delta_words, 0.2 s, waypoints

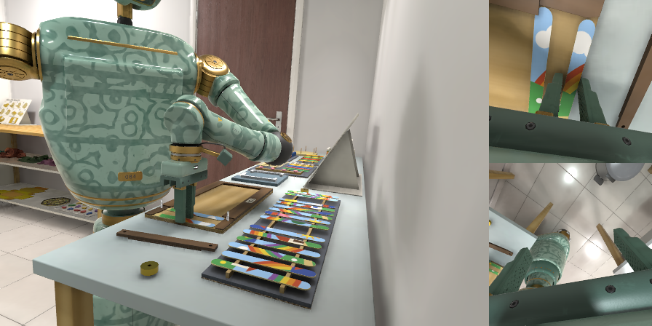R -420 -84 245, 0 100 0, -88 0 -48, 110. L -119 219 602, 0 100 -1, -36 -1 -93, 22. Base. Camera 240, 1 16 99, 100 -5 0

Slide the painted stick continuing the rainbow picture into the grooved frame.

R up 1 tipaway 0 L right 13 away 32 tipaway 0 B500500500
